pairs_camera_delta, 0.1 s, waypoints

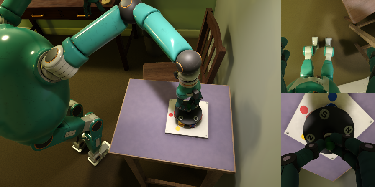R 182 49 768, 18 60 78, 86 -48 17, 6, tips 0 -12 145, 12 11 146, -12 11 146. L -215 -386 1009, 13 58 80, 79 43 -43, 126, tips 0 75 145, 12 -74 147, -12 -74 147. Base. Camera 768, -13 -58 -80

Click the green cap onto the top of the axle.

R: position x=+0 y=+1 z=+1 rotation rx=+0.1 ry=-0.2 rz=+0.2 grip=+9 thumb thumb_x=+0 thumb_y=-5 thumb_z=+0 index index_x=+0 index_y=+5 index_z=+0 middle middle_x=+0 middle_y=+5 middle_z=+0 | L: position x=+0 y=+0 z=+0 | base forward=+0 left=+0 turn_left=+0.0
